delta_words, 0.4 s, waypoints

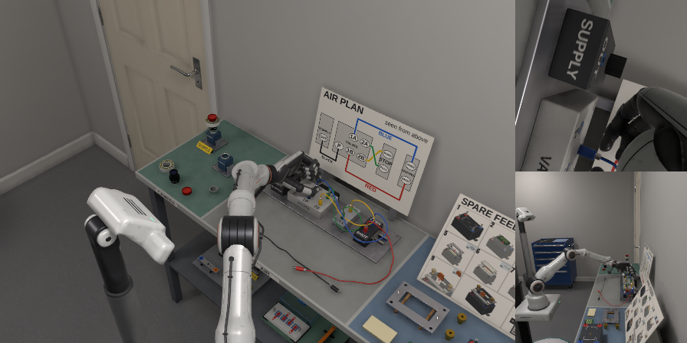R 204 1232 1313, 90 37 -22, 24 0 97, 12, tips 25 43 156, 25 90 157, 9 62 102, -14 57 91, -30 55 82. Base. Camera 1307, -1 66 75, 100 1 0

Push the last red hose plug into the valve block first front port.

R left 2 tipaway 0 open 1t500500499i499501500m500500504r500500502l500500503 B500500500
